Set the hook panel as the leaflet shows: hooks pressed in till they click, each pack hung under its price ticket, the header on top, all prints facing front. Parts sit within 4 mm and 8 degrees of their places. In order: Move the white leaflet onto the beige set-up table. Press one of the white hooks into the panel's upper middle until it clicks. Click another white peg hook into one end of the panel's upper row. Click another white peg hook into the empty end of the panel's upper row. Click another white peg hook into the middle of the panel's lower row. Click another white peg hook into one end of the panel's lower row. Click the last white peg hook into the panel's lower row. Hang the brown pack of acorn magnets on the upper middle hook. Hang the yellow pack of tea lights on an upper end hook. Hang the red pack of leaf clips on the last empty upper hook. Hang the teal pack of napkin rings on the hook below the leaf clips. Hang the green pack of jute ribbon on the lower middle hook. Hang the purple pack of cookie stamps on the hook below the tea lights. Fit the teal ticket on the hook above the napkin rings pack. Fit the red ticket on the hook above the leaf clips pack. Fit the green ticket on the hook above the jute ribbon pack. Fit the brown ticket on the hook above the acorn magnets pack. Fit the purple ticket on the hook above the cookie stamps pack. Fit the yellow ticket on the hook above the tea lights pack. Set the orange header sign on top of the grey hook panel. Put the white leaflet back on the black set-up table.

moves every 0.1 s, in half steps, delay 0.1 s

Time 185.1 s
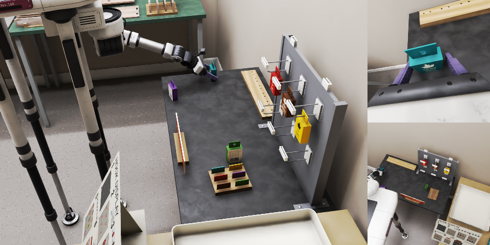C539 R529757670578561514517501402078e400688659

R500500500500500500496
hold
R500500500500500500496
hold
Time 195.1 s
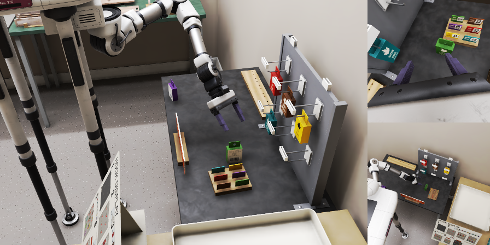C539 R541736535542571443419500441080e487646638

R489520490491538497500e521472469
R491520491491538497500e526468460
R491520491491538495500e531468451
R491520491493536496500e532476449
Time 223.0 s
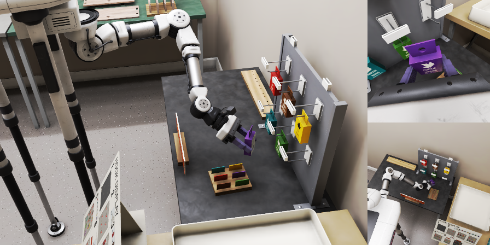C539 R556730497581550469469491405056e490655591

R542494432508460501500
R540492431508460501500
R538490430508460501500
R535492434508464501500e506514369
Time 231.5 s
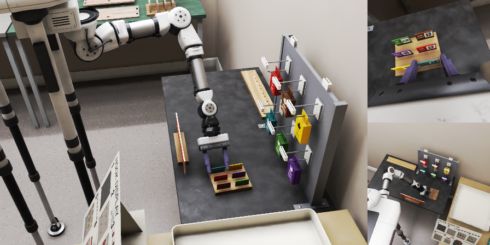C539 R523755494515569430402502482057e489651595

R502500501500500500493
hold
R500500500
R498500499500500500493
hold
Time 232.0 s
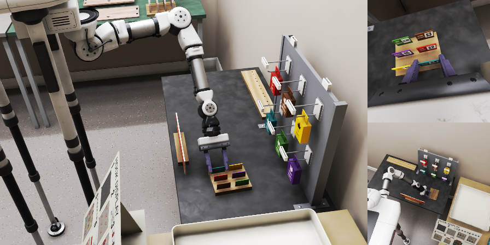C539 R523755494514569430402502482050e489651595

hold
R500498500
R502488501500500500493
R502476501500500500504
R501466503500498500500
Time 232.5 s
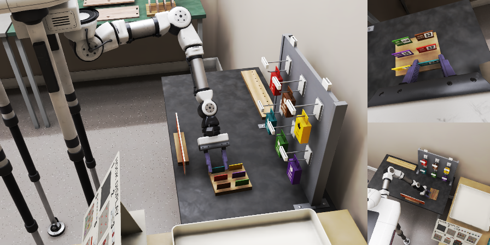C539 R523754494515569430402502482049e489649595

R503462505500496500500
R509468509499488497500
R514478515497480495500
R518484521496470492500
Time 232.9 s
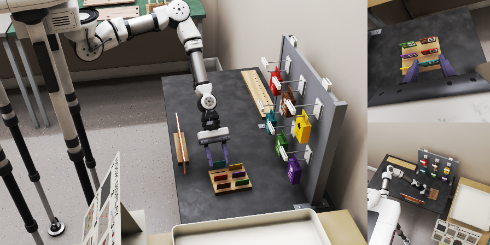C539 R524747495519569430403503476049e487644597

R523484527497466491500
R526482530495462490500
R525482532495462490500e480522540
R525480534497462491500e478528539
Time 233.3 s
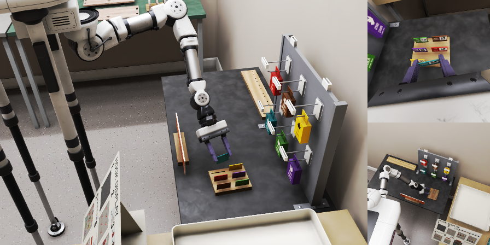C539 R529743501540565436412508453049e483647605

R527478534497462491500e482524530
R528480535497460491500e486520523
R530474535499460491500e493508515
R532470538498460493500e496502507
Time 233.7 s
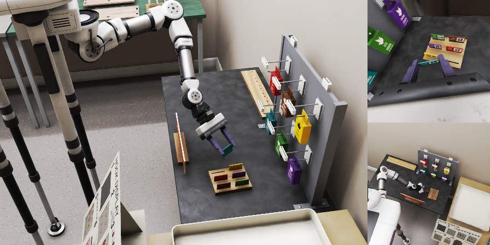C539 R534739508560561448428512431049e480650610

R531470540500460494500
R532470542499460496500
R536462544499460497500
R537460546500460500500
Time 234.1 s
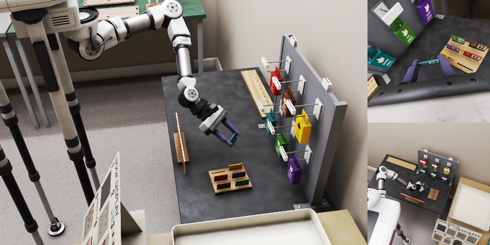C539 R541732517574558466451513414049e480649610

R539456547500460500500
R541450547501460503500
R544446551501460504500
R547440554502460507500
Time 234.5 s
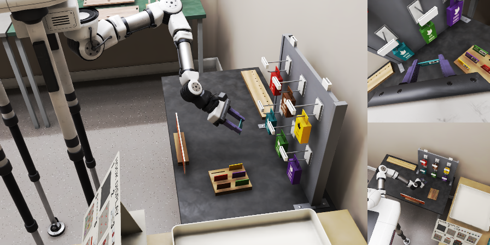C539 R549723526580559488476512404049e481642609

R551438555501462509500
R551434555502464513500
R550434553501466515500
R545448541500474513500
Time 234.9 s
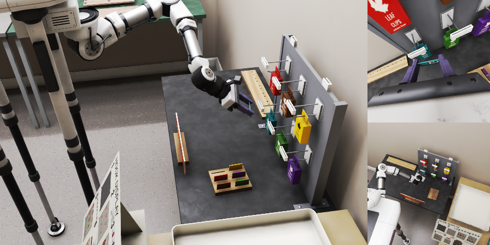C539 R559710537575565509501512401049e480632606

R541472529501482511500
R534498518500490506500
R526510511
R515512505
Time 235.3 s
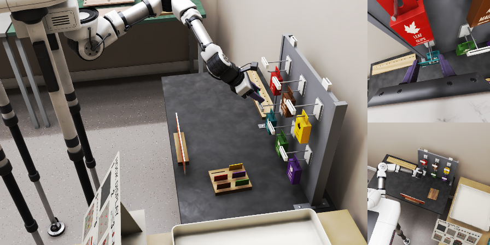C539 R566706543570570517512512401049e481631604

R506504502501500498500
hold
hold
hold
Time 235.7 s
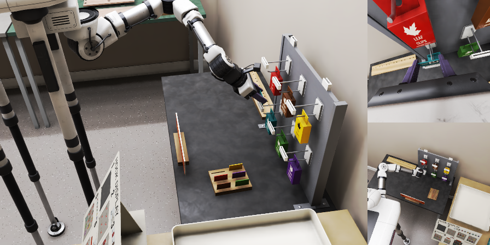C539 R568707543570569517512512401049e482632604

R501506498
R501512496
R501516498
R500514500
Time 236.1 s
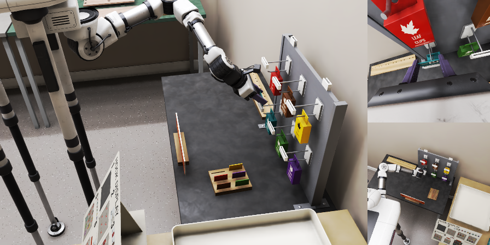C539 R568709543570569517512512401049e482633603

R500508500
R503502499
R504500499
R504502499
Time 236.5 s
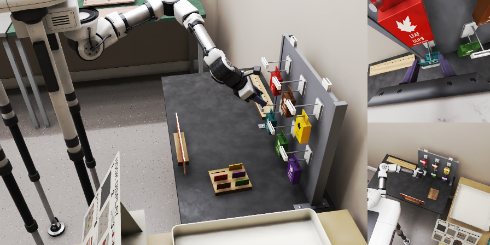C539 R568710543570569517512512401049e482634603

R501502498
R499504496
R499506497492500499500
R498506499485500499500
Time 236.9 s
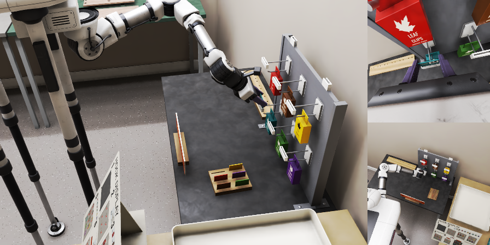C539 R568710543570569516512511401049e482635603

R499508502482500498500
R499506502484500497500
R500504500490500499500
hold
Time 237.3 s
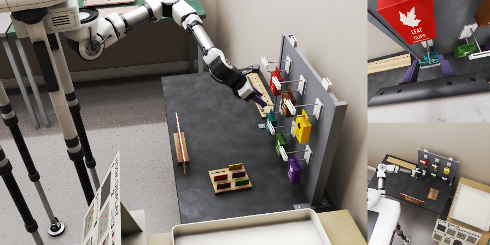C539 R568711543571570509512501401049e480638608

hold
R500508500
R500514500500502500510
R500512500500500500509
